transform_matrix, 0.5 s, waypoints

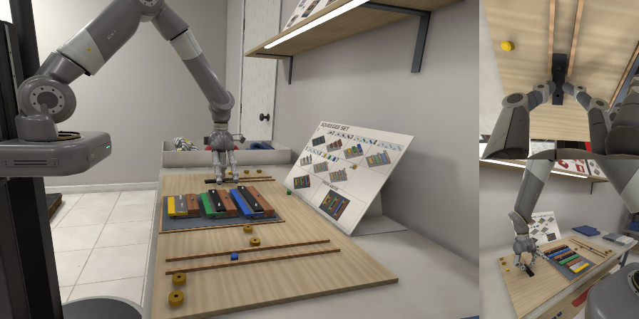R 539 209 45, 0 0 -100, 14 -99 0, 12, tips 0 -19 176, 30 125 157, 0 16 178, -30 122 159. Base. Camera 449 -776 341, 16 96 -23, 99 -16 4
matrix: 0.990 0.143 0.001 0.539 0.143 -0.990 -0.001 0.209 0.001 0.001 -1.000 0.045; gripper: 0.012; thumb: 0.000 -0.019 0.176; index: 0.030 0.125 0.157; middle: 0.000 0.016 0.178; ring: -0.030 0.122 0.159
base: 0.000 0.000 0.000

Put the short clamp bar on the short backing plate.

matrix: 0.990 0.143 0.002 0.539 0.143 -0.990 -0.001 0.209 0.002 0.001 -1.000 0.041; gripper: 0.002; thumb: 0.000 -0.013 0.176; middle: 0.000 0.012 0.178; ring: -0.030 0.125 0.157
base: 0.000 0.000 0.001
